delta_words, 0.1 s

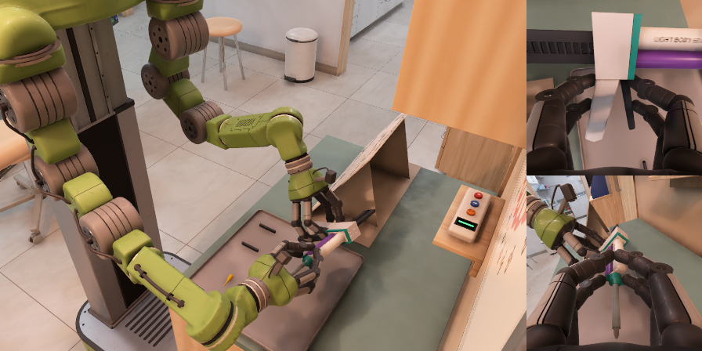R 93 661 588, 66 20 72, 69 23 -69, 0, tips 19 -6 147, 18 7 147, -18 17 147, -18 -19 146. L 143 715 712, 37 80 -48, -72 -8 -69, 34, tips 19 22 144, 18 -27 147, -18 -36 147, -18 30 145. Base. Camera 1597, 0 61 79, 100 0 0

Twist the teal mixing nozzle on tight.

R right 3 down 1 near 4 tipaway 11 tipleft 11 open 1t500503498i500496497m500494498r500504499 L up 1 tipaway 0 close 15t500473486i498542480m498545482r498462484 B500500500
